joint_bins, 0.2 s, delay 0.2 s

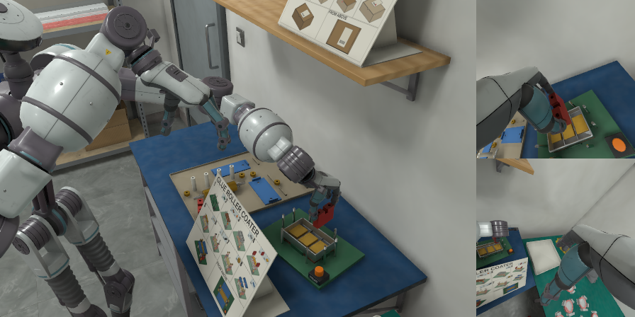R joints 105 38 -60 109 70 -106 61, 638 -106 646, 0 0 -100, 100 0 0, 119, tips 21 -14 152, 30 130 154, 6 130 155. L joints 83 30 -83 70 42 -93 102, 862 261 191, -1 0 -100, -47 -88 1, 46, tips 21 -13 153, 21 -103 155, 9 -56 78. Torso joints 561. Base. Camera 1058 -808 1118, -34 76 -56, 92 38 -6

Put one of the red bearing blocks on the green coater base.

128 128 128 128 128 128 128 255 128 128 128 128 128 128 128 128 128 127 119 128 115 126 133 125 65 128 128 128 128 128 128 128 128 128 128 128 128 128
